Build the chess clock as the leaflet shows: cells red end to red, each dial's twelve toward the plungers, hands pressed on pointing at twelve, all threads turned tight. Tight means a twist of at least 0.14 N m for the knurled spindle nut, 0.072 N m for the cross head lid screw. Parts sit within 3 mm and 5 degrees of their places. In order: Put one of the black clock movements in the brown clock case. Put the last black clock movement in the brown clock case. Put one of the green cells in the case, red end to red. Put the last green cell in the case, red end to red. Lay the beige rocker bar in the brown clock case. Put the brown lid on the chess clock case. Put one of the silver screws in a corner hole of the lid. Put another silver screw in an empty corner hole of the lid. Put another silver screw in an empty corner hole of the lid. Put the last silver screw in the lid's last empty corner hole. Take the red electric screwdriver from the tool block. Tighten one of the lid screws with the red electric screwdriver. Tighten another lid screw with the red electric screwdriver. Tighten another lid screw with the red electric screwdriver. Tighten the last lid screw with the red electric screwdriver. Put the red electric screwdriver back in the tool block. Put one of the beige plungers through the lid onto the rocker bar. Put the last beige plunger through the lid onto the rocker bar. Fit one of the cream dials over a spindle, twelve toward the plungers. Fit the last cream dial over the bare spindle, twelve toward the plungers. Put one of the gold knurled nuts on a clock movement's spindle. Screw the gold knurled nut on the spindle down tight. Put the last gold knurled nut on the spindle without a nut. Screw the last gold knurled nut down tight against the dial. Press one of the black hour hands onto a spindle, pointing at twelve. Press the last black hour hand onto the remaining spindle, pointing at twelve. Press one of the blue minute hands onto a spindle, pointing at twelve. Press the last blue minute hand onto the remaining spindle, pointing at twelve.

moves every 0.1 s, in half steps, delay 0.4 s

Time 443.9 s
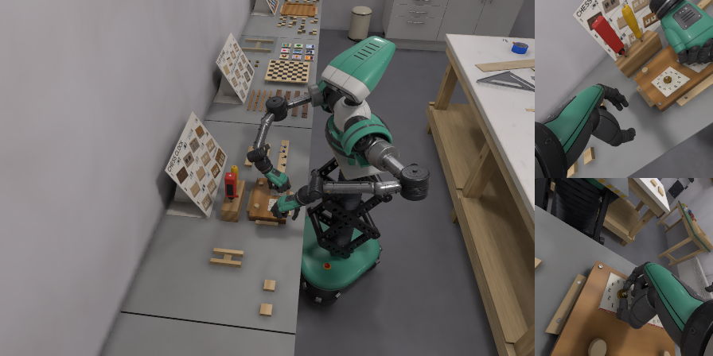C543 R513811563499600500589501454006t513531607i518561607m507543567r490540560l479540554e507757652 L518791506500600501597500477044t515483624i524423625m507423625r490460566l479461559e624726488

R503500501t508507496m500501498r499501498l500501499
hold
hold
Rr500502499
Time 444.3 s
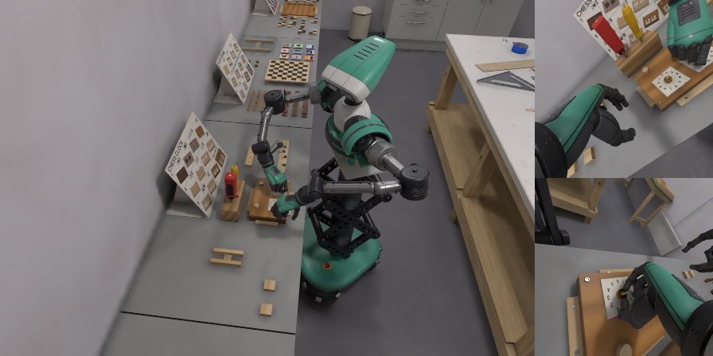C543 R512811563499600500576501435006t514531607i518560608m507544564r490541558l479541552e506756659 L518791506500600501597500477044t515483624i524423625m507423625r490460566l479461559e624726488

R501498502500500500500
hold
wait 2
R501498502500500500500
hold
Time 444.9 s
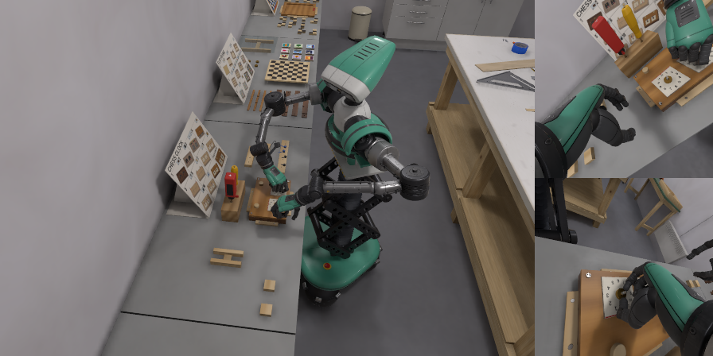C543 R512811562499600500577500437006t515531607i518560608m507545563r490543556l478542551e506757657 L518791506500600501597500477044t515483624i524423625m507423625r490460566l479461559e624726488

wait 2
Ri501493497
R504500502500504500500t502504498i500497499
R505500504t500499500i500499500
Ri500501500
Rt501498500i500502500
R502504503500498500500t501497500i500503500
R501506502500496500500t500496501i499504500
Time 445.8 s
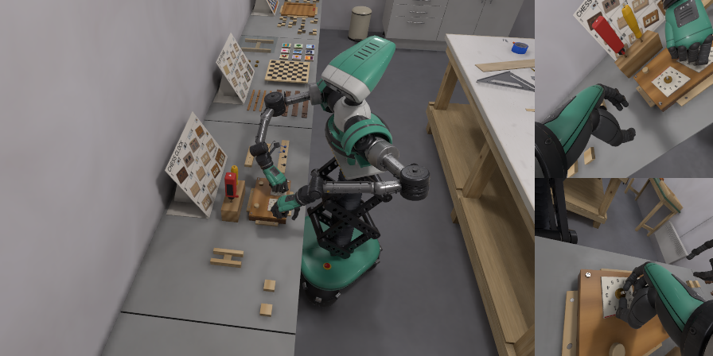C543 R512811562500600500576500436007t515531608i518560608m507545563r490543556l478542551e506757657 L518791506500600501597500476044t515483624i524423625m507423625r490460566l479461559e624726488

Rt501492501i499507500m500499505r500499502l500499503
R500502500t501494500m500498507r500498506
Rt502497499m500499507r500499504l501497504
Rt502500498m499500506l501498503
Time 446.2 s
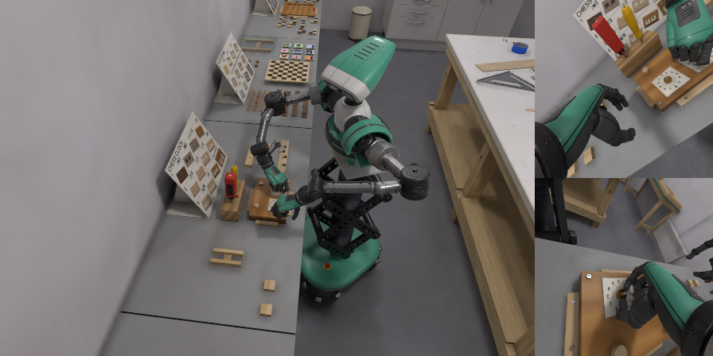C543 R513812563500600500577500437012t515527608i518563608m507545563r490543556l478542551e506757657 L518791506500600501597500476044t515483624i524423625m507423625r490460566l479461559e624726488

Rt501502499i500501500r500498504l501499503
Rm500501503
Ri500501500l500500502
Rr500500502l500500502
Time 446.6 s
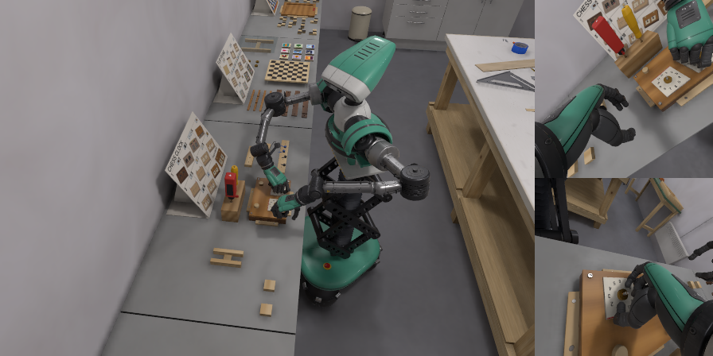C543 R513812563500600500578500437019t517522607i517569608m507543570r490541561l478539555e506757657 L518791506500600501597500476044t515483624i524423625m507423625r490460566l479461559e624726488

hold
Rr500501501
R500498500500502500500r500501501
Rt500502500i500499501
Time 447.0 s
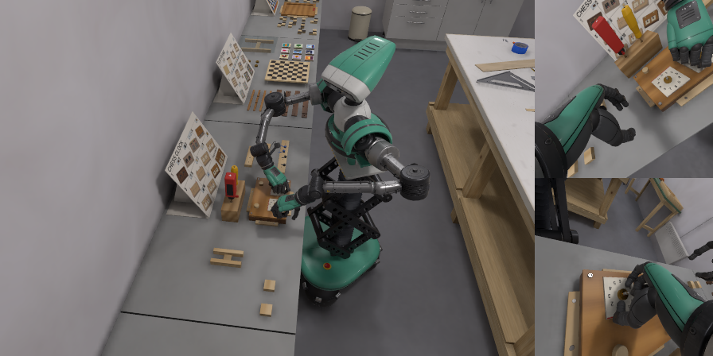C543 R513812563500600500577500437018t517524607i517569607m506544574r490539565l479539559e506757657 L518791506500600501597500476044t515483624i524423625m507423625r490460566l479461559e624726488

R498500501500504500500t500508500i500493501
R498500501500506500500t500511500i501490500
R498500501500506500500t500504498i501496498m500500499r500500499
R500500500500506500500t501509495i502493495m500500497r500500497l501501498
R502500499500516500500t502515492i503487491
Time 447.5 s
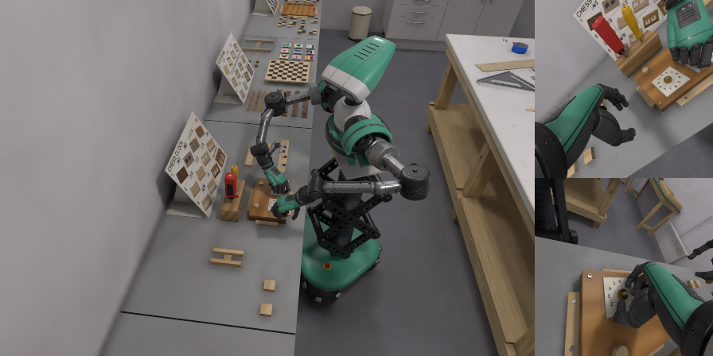C543 R513812563500600500577500436014t517527607i517567608m506544574r490540566l479539559e506757658 L518791506500600501597500477044t515483624i524423625m507423625r490460566l479461559e624726488

R502498499500530500500t502517492i503485492m500500497r500500497l501500497
R502498499498538501500t503519491i503483491m500500497r500500497l500500498
R503498501498540501500t503520490i502482490m500500497r500500497l500500498
R502500499497540499500m500500497r500500497l500500498e496484528
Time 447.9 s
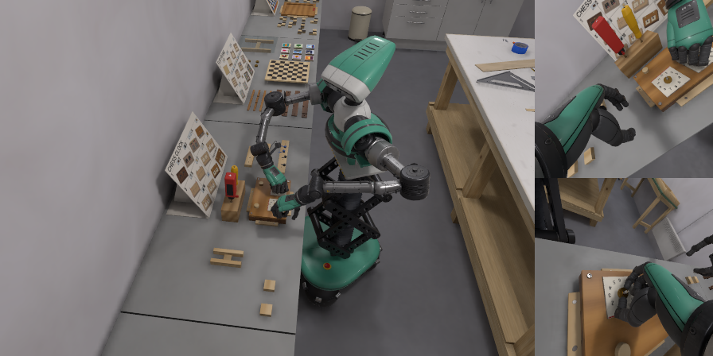C543 R512812563500600500572500430007t517531605i519562606m507544572r490540564l479540558e506757659 L518791506500600501597500476044t515483624i524423625m507423625r490460566l479461559e624726488

R502500499499540498500t505520489m500500497r500500497l500501498
R502500499500540500500m500500497l500501498
R502500499500540500500m500500497r500501498l500501498
R502500499498532501500
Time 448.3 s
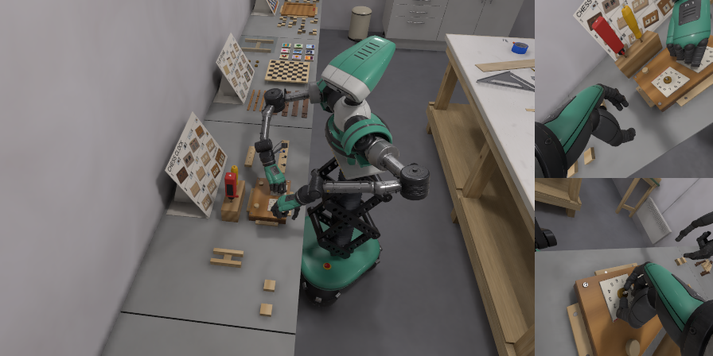C543 R512812563500600500547500412006t514532606i518562607m507544567r490540560l479540554e505755665 L518791506500600501597500476044t515483624i524423625m507423625r490460566l479461559e624726488

R502500499497522499500t508521488m500501498r500501498l500501498
R504502500499516498500
R504502500500514500500
R504502500500514500500t509521487i504484490r499501499
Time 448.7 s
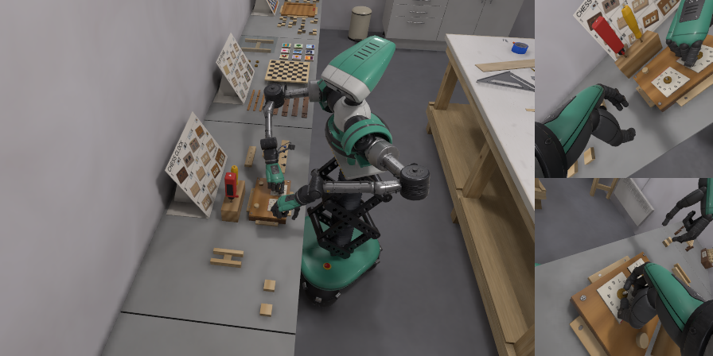C543 R512812563500600500526500404006t513532607i518561607m507544564r490541558l478541552e505752669 L518791506500600501597500476044t515483624i524423625m507423625r490460566l479461559e624726488

R504502500500514500500
hold
R502500499500498500500
Ri503484491r500501500
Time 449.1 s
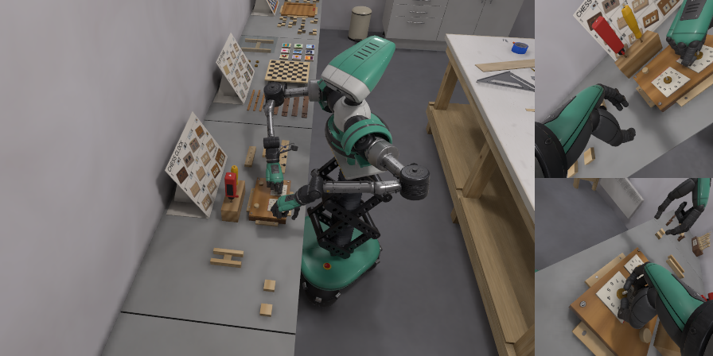C543 R512812563500600500515500401006t513532607i518561607m507545563r490542556l478542551e505751670 L518791506500600500597500476044t515483624i524423625m507423625r490460566l479461559e624726488

hold
hold
R507500500
R508500502500498500500t507519488
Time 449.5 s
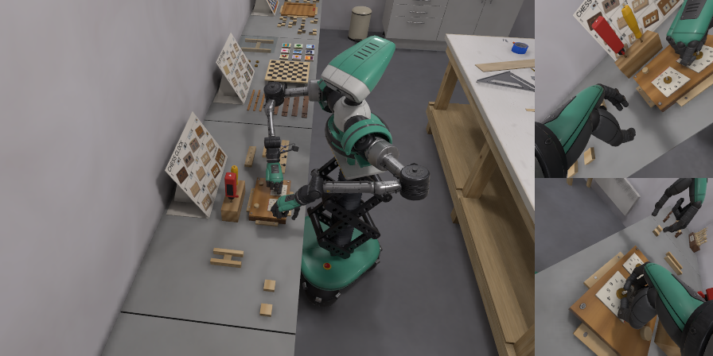C543 R511812563500600500515500401006t513532607i518561607m507545563r490542556l478542551e505751670 L518791506500600501597500477044t515483624i524423625m507423625r490460566l479461559e624726488

R510500501502472499500t506516490i499487493
R510500501503438501500t506514491i498489494
R512502500503414501500t506513492i499491495
R510502501502400499500t505512493i501493497
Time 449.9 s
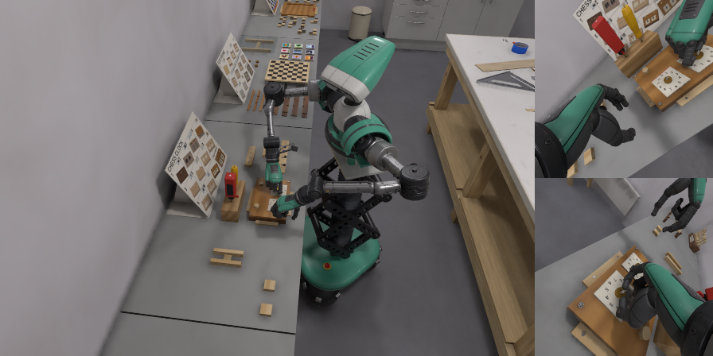C543 R511811563500600499514499401006t516532607i521561608m507545563r490543556l478542551e505751671 L518791506500600501597500477044t515483624i524423625m507423625r490460566l479461559e624726488

R514500503503390498500t502511494
R514500503503386498500t501509495i501493497
R513498502502420499500t500508496e511496423
R508498502500504500500e498494504
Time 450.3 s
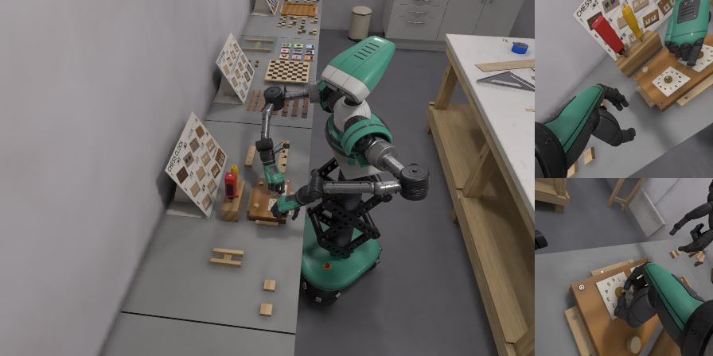C543 R511811563499600500563500422006t521533606i518562607m507545563r490543556l478542551e506756662 L518791506500600501597500477044t515483624i524423625m507423625r490460566l479461559e624726488

R504500502498578501500t499508496e487494574
R502500503498610501500
R502498503497612499500
R503498501497602499500
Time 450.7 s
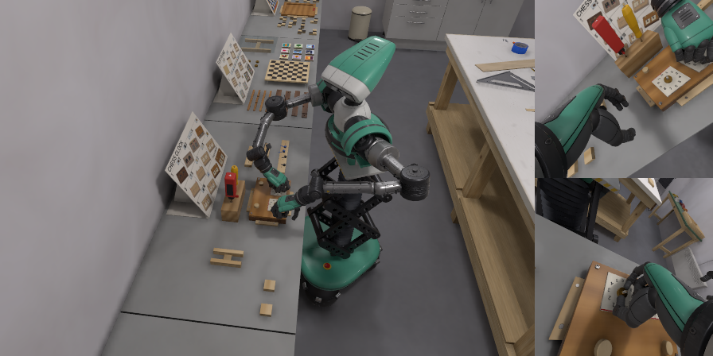C543 R512811563499600501587501450007t520531606i518562608m507545563r490543556l478542551e507757651 L518791506500600501597500476044t515483624i524423625m507423625r490460566l479461559e624726488

R506498501497590499500
R508498502497586499500
R510498501498586501500i501495498
R512500500498586501500
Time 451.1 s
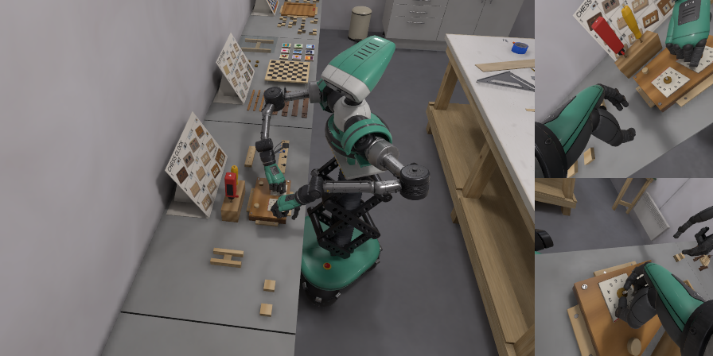C543 R512811563500600501536501407007t517532606i518562608m507545563r490543556l478542551e505753667 L518791506500600501597500476044t515483624i524423625m507423625r490460566l479461559e624726488

R512500497498594501500
R514498496498606501500t508508496
R516498495498616501500t505507497i501494497
R518498491498620504500t506508497i501493497
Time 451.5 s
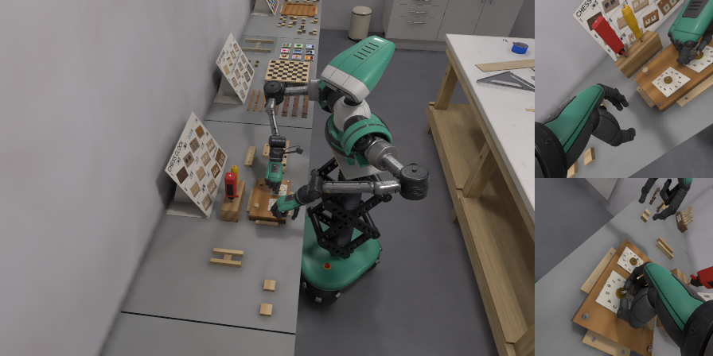C543 R511812564500600501476501403006t513532606i518561607m507545563r490543556l478542551e505750671 L518791506500600500597500476044t515483624i524423625m507423625r490460566l479461559e624726488

R519496489499620503500e520534387
R517496490499620503500t508507498e528528382
R516496488501620502500i501494498e531504382
R515496486501618502500t507505499e532478384
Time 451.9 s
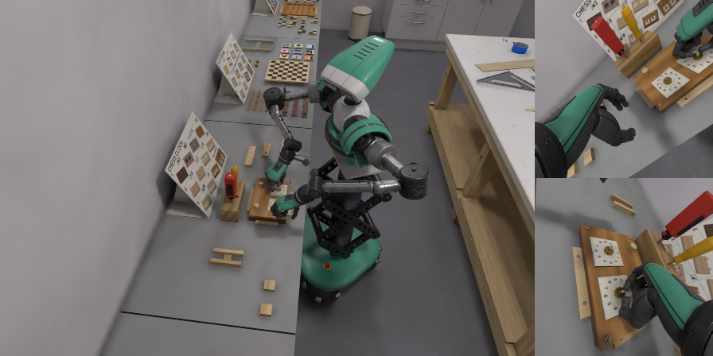C543 R511812566501600500409501459000t510536604i519558606m507545563r490543556l478542551e506758660 L518791507500600500597500476044t515483624i524423625m507423625r490460566l479461559e623726488

R511496484502594503500t506501500i500497499m500500501r500500501l500500501e525458407
R509496485501556502500t505494502i500503500m500499505r500500503l500500503e516462441
R507496484500496500500t507487504i499509501m500501507r500498508l501498507e499466487
R505496485502432499500t507484504i499510501m500499509l501498504e483486534
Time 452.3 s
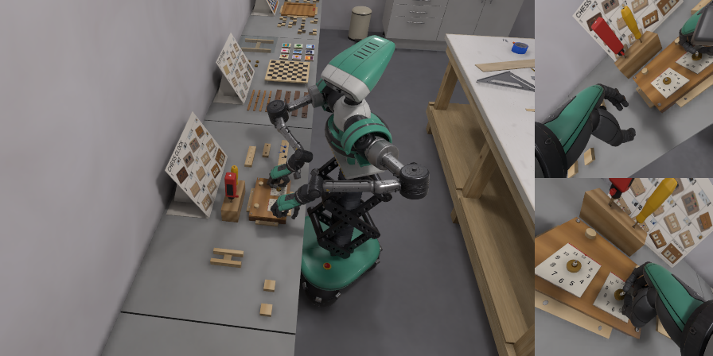C543 R512812566501600499405501531000t509541603i519557606m507545563r490543556l478542551e511759639 L518791507500600500597500476044t515483624i524423625m507423625r490460566l479461559e624726488

R502496485502392499500t507483505r500499505l500499502e472492569
R505498485502380499500t508482505r500499503l500500502e471490586
R499500494503380501500t507493501r500500502e472482597
R497500499503380501500t503500499r500500501
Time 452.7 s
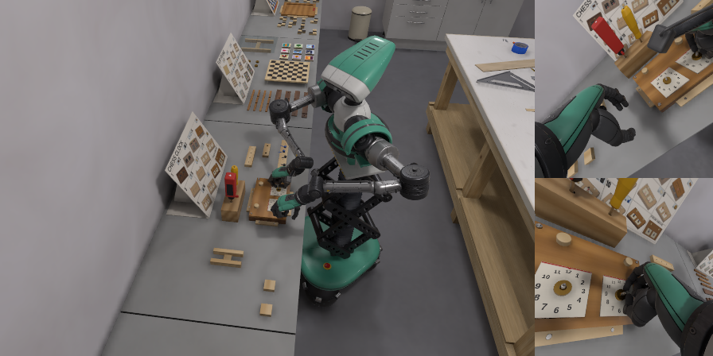C543 R513812565501600500403501524006t509534605i518566607m507544572r490541564l479540557e510753637 L518791507500600500597500476044t515483624i524423625m507423625r490460566l479461559e624726488

R498500504502380499500t501503499l501500501e485470598
R498498504500378500500t499503499
R498498501499388498500
R497498499499402498500t500501500
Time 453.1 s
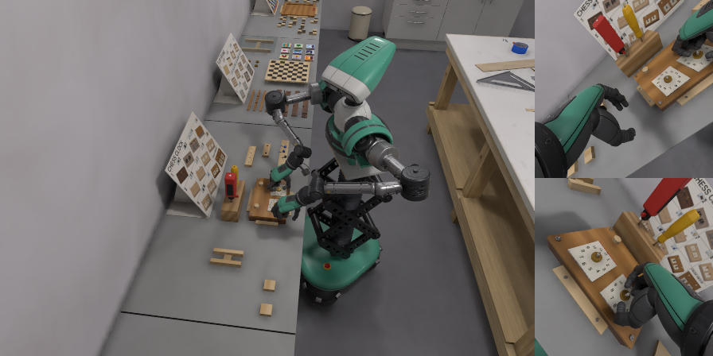C543 R513812563500600501418501443016t518524607i518567607m507543574r490540566l478540558e505750655 L518791506500600501597500477044t515483624i524423625m507423625r490460566l479461559e624726488

R497498499499414498500
R497498499499420498500
R496498498499422498500
R498498497499422498500
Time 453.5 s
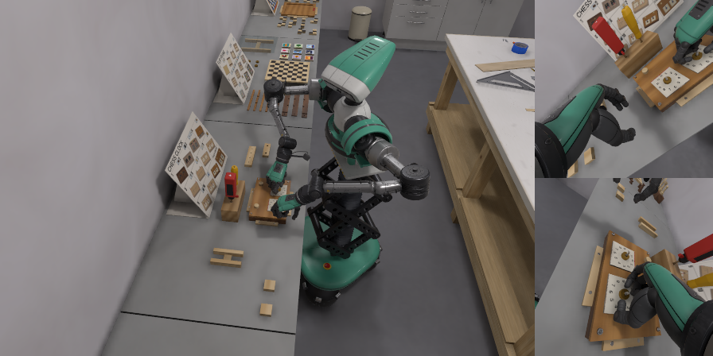C543 R513812564500600502472502404014t517526606i518567607m507543574r490540566l479540559e504744669 L518791506500600501597500477044t515483624i524423625m507423625r490460566l479461559e624726488

R501500497499414498500e507572472
R502502499502400499500
R503502501502388499500
R503498498502382499500
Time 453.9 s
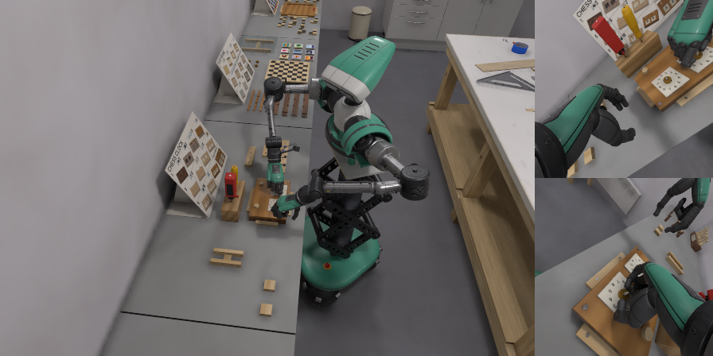C543 R512811563500600501527501404014t517526606i518567607m507543574r490540566l479540559e504746668 L518791506500600500597500477044t515483624i524423625m507423625r490460566l479461559e624726488

R503498498502380499500
R502498499502380499500
R503498501503400501500t500505500i500496500e532482399
R501498502504438502500
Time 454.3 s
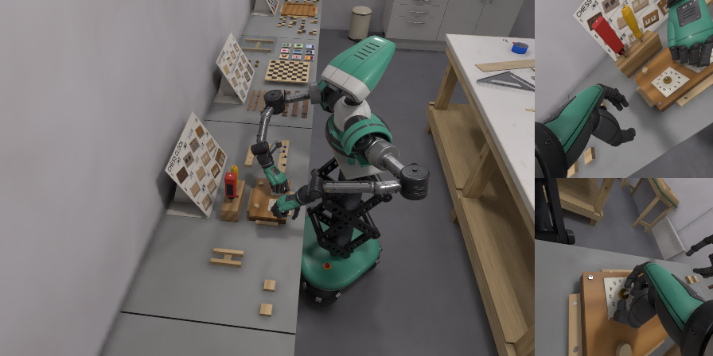C543 R513811563500600500586500449014t517526606i518567607m507543574r490540566l479540559e506756653 L518791506500600500597500477044t515483624i524423625m507423625r490460566l479461559e624726488

R498498501504472502500i500496501
Rt500498500i501496501
Ri501495500
Rt500501499i500498499
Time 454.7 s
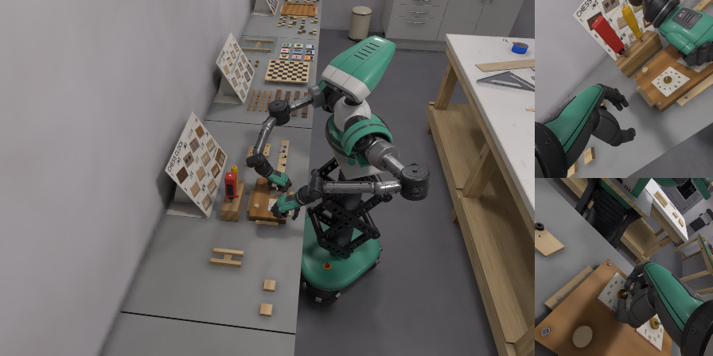C543 R513811563501600500599499515010t517529607i518564607m507543574r490540566l479540559e512754634 L518791506500600501597500476044t515483624i524423625m507423625r490460566l479461559e624725488

Rt500504498i500497497m500500498r500500498l500500498
Rt500506498i500496497m500500497r500500497
R498500501498526501500i501496499m500500497r500500497l500500498
R498502501498570501500m500500497r500500497l500500498e471510572
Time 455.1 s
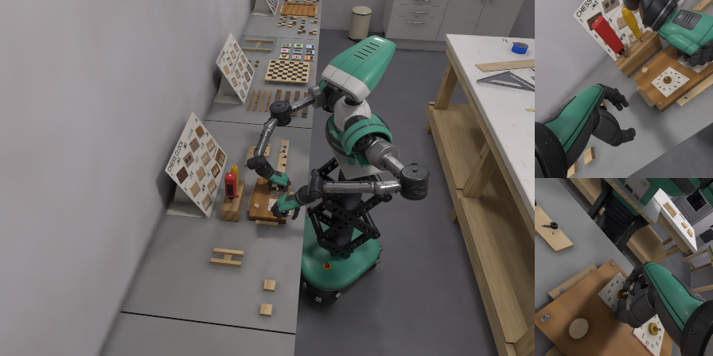C543 R513811563501600501598499519009t517528607i518561608m507543574r490540566l479540559e513754633 L518791506500600501597500476044t515483624i524423625m507423625r490460566l479461559e624726488

R498504501498606501500t501503499r500501498
R497504502498618501500r500501498e470510619
R499502503497602499500i500495498
R500502504497572499500
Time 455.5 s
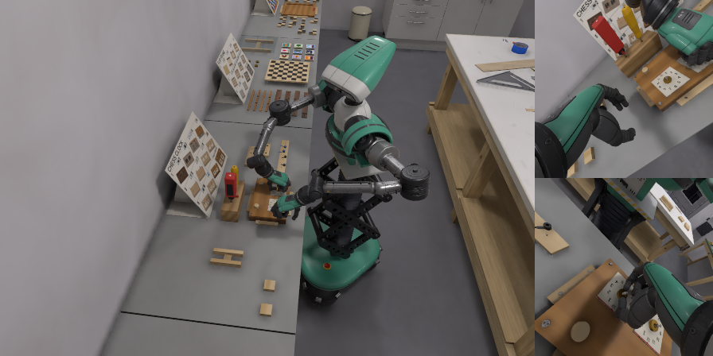C543 R513811563499600500599501487007t515531606i518562608m507544570r490540562l479540556e510755639 L518791506500600501597500477044t515483624i524423625m507423625r490460566l479461559e624726488

R502504503497550499500t504503498i501494497m500500498r500500499l500501499
R502504503499540498500e497492537
R502504503499538498500t504504498m500501498r500501498l500501498
R504504502500538500500
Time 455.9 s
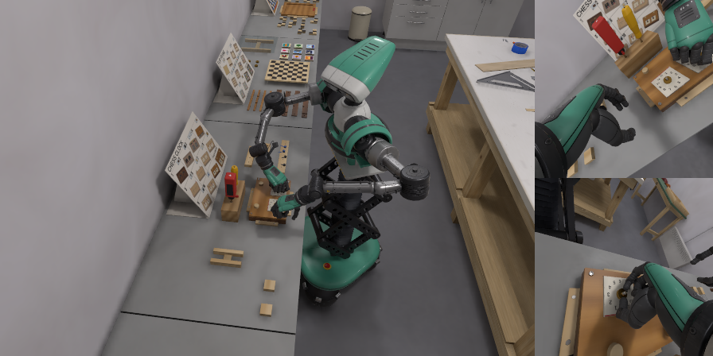C543 R512811563500600501575501434006t515531606i518561608m507544569r490541561l479540555e506756658 L518791506500600501597500477044t515483624i524423625m507423625r490460566l479461559e624726488

R504504502500544500500
R502504503498560501500t504506497i500493498m500500499r500500499
R502504503498574501500
R505504504498572501500t504507496i501492497m500500498r500501498l500500499
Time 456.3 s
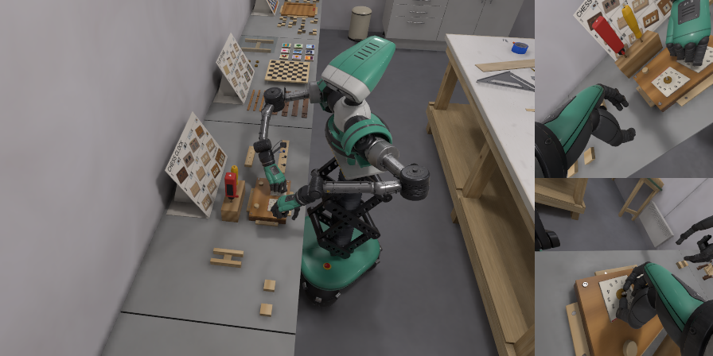C543 R512811563500600500554500416007t515531607i518561607m507544567r490542559l478541553e505754664 L518791506500600501597500476044t515483624i524423625m507423625r490460566l479461559e624726488

R507504503500554500500
R507504500500538500500
R507504500500532500500t507507496m500500498r499500499l501501499
R502500499500494500500
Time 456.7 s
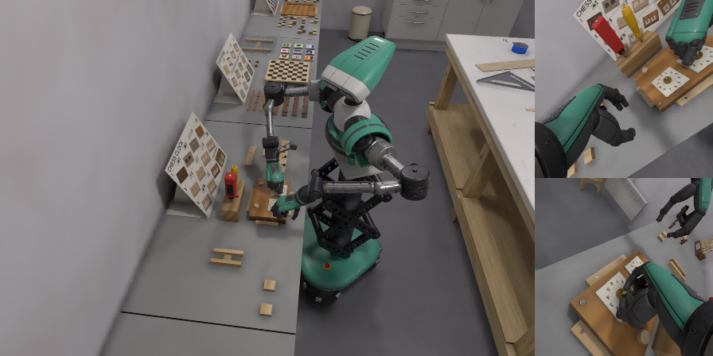C543 R512811563500600500506500400006t514531606i518561608m507544565r490543558l478541553e505749670 L518791506500600501597500476044t515483624i524423625m507423625r490460566l479461559e624726488

hold
hold
hold
hold
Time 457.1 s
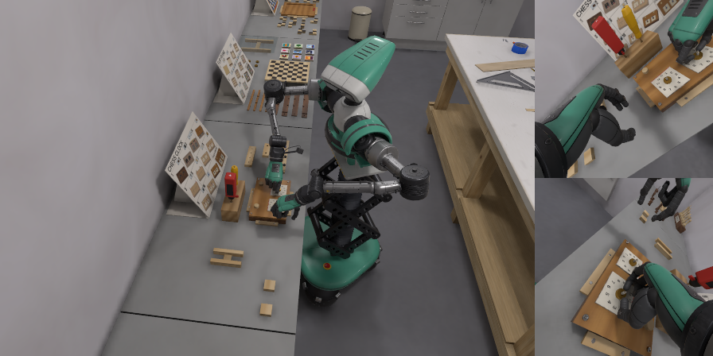C543 R511811564500600500494500400006t514532607i518561608m507545563r490543557l478542552e505748671 L518791506500600501597500476044t515483624i524423625m507423625r490460566l479461559e624726488

R502498499
hold
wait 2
R500500500
hold
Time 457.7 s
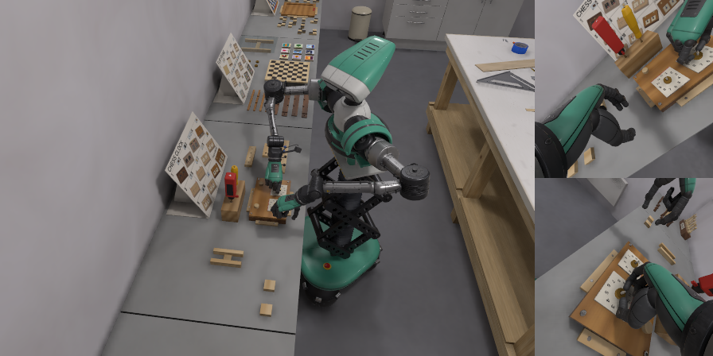C543 R511811563500600500499500400006t516531607i518561608m507544563r489543556l478542551e505748671 L518791506500600501597500477044t515483624i524423625m507423625r490460566l479461559e624726488

hold
R504498500
Ri501494497
R506498499t501503498i500497499
R509498499500502500500t500499500i500501500
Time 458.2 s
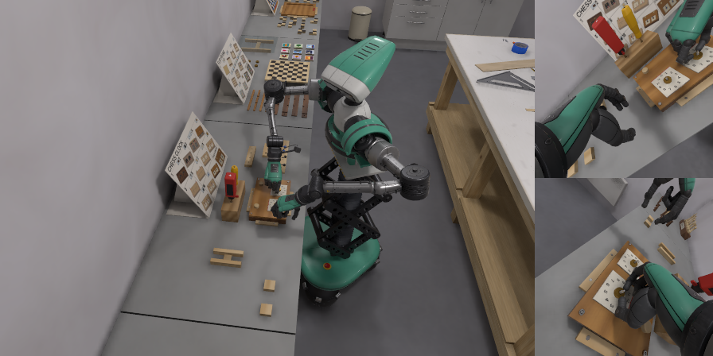C543 R510811564500600500499500400006t518532607i518560608m507544563r489543556l478542551e505748671 L518791506500600501597500477044t515483624i524423625m507423625r490460566l479461559e624726488

R511500498
R509500499500498500500t501497500i500502500
R504502500i500503500
R504506500500496500500t500496500i499504500
R504506500t499495501i499507500m500499505r500500502l500499501
Rt499496500m500498507r500498506l501497503
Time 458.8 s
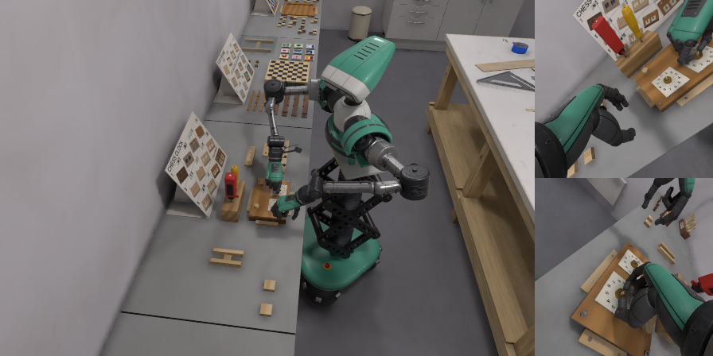C543 R512811563500600500499500400009t517529607i518562608m507544563r489543556l478542551e505748671 L518791506500600501597500477044t515483624i524423625m507423625r490460566l479461559e624726488

Rm500499507l501498505
Rm500500506r500500502l500499503
Rr500500502l500500502
Rm499501503r500500502l500500502
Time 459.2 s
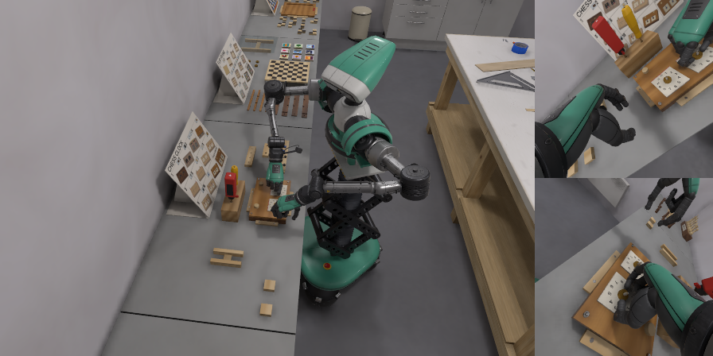C543 R512812563500600500501500400017t517524607i517569608m507543568r490541560l479540554e505749671 L518791506500600501597500477044t515483624i524423625m507423625r490460566l479461559e624726488

hold
Rm500500501r500500502l500500502
hold
Rl501500502
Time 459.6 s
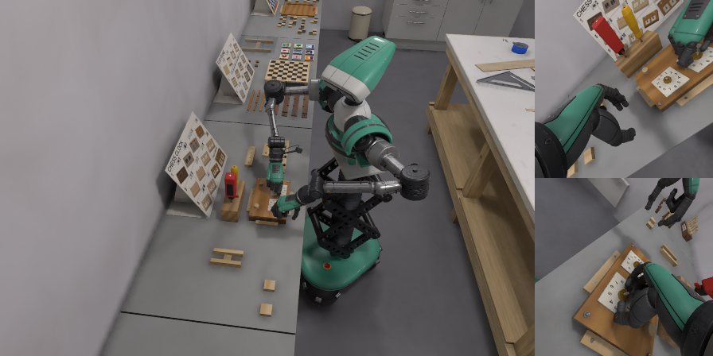C543 R512812563500600500501500400018t517524607i517570608m506544574r490541564l478539558e505749671 L518791506500600501597500476044t515483624i524423625m507423625r490460566l479461559e624726488

Rr500499501
R498500501500502500500t500501500i500499500
R498500501500504500500t501507500i501494500
R501500502500506500500t501512500i501488500
R501498502500506500500t500503499i500497499l500500499
Rt501507496i501494496m500500497r500500498l500500498
R500500500500512500500t502514492i503488492r500500497l500500497
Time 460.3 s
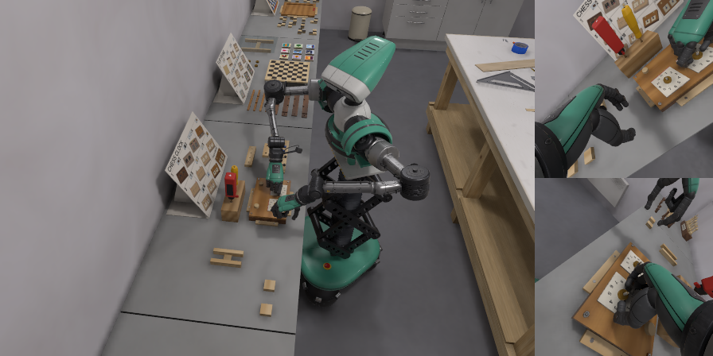C543 R512812563500600500499500400015t517526607i517568608m506543574r490540566l479539560e505749671 L518791506500600501597500477044t515483624i524423625m507423625r490460566l479461559e624726488

R502500499500528500500t502517491i503485491m500500497r500500497l501500497
R502500499500538500500m500500497r500500497
R502500499500540500500t504520489i503482490m500500497r500500497l501501498
R500500500500540500500m500500497l501501498
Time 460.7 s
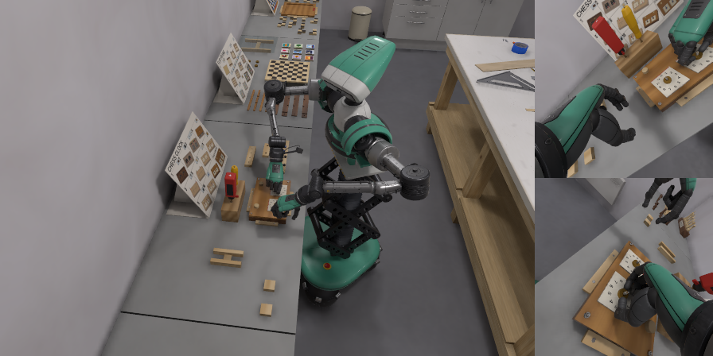C543 R512812564500600500491500400007t517531606i519562607m506543571r490540563l479539557e505749671 L518791506500600501597500476044t515483624i524423625m507423625r490460566l479461559e624726488

R500500500501540502500m500500497r500501497l500500498e499506487
R502500499501534502500m500500497l500500498
R502500499500524500500
R500500500500516500500t508520488m500500497r500501498l500501498
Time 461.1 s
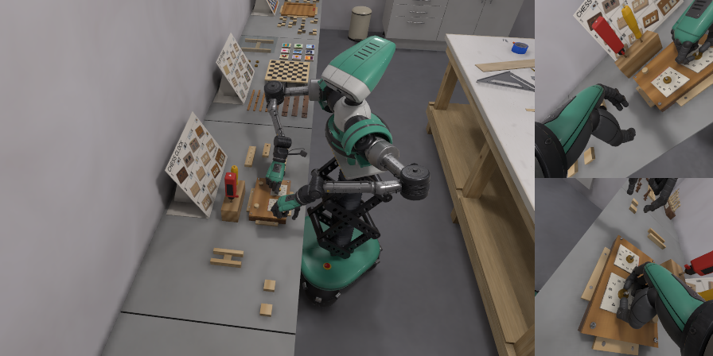C543 R512812564500600500464500407006t514531606i520562607m506543568r490540560l479540555e505751670 L518791506500600500597500477044t515483624i524423625m507423625r490460566l479461559e624726488

R500500500500514500500
R500500500500496500500
Rt509520488m500502499r500501499l500501499
hold
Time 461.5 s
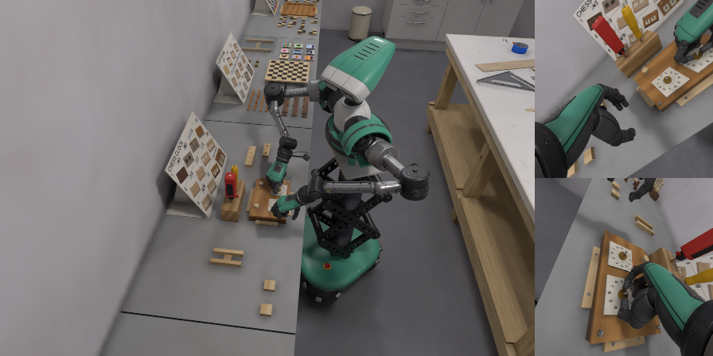C543 R512811564500600500450500414006t513532607i520562607m507543564r490541558l478540552e505752668 L518791506500600501597500476044t515483624i524423625m507423625r490460566l479461559e624726488

hold
hold
R501500497500512500500
R501502497500522500500
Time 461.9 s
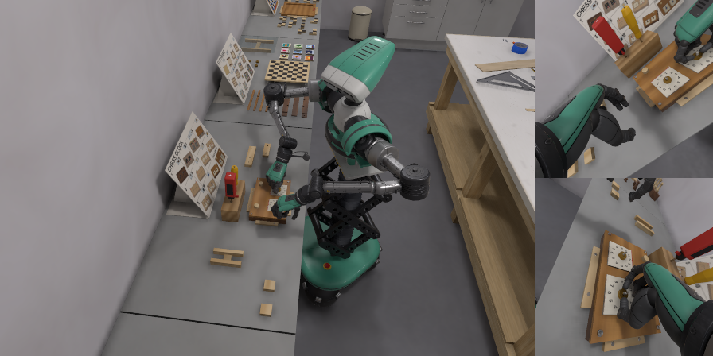C543 R512811564500600500453500412007t514532607i520562607m506545563r490542556l478542551e505752669 L518791506500600500597500476044t515483624i524423625m507423625r490460566l479461559e624726488

R501502497498526501500t509521488r500501499
R501502497500526500500
R501502497500518500500
hold
hold
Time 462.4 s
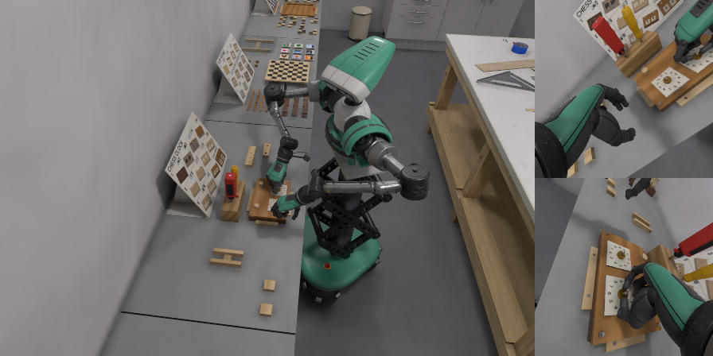C543 R512811564500600500443500418007t513532607i520562607m506545563r490542556l478542551e505753667 L518791506500600500597500476044t515483624i524423625m507423625r490460566l479461559e624726488

Rt511521487
Lt500503501i499496501m499505498
Lt500512502i497486502m498520487
Lt501518501i495481501m499528472
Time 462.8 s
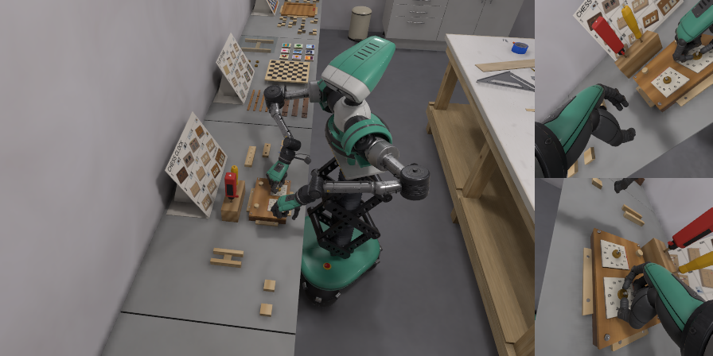C543 R512811564500600500437500422007t513532607i520562607m506545563r490543556l478542551e505754666 L518791506500600500597500476044t515483624i524423625m507423625r490460566l479461559e624726488

Lt501523498i495478497m501525459
Lt500517497i494486497m502512466
Lt499511498i496492498m501504483
Lt500505499i498497499m500501494
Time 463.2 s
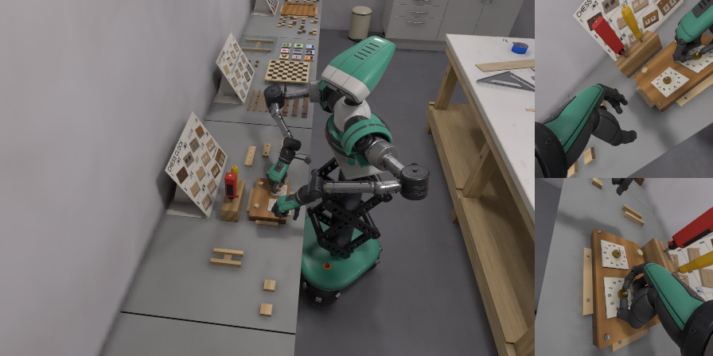C543 R512811564500600500437500422007t514532607i520562607m506545563r490543556l478542551e505754666 L518791506500600500597500476055t515498626i520406627m505449603r490460566l479461559e624726488

Lm500500496
Lm500500497
R499500498500500500500t511521487
hold
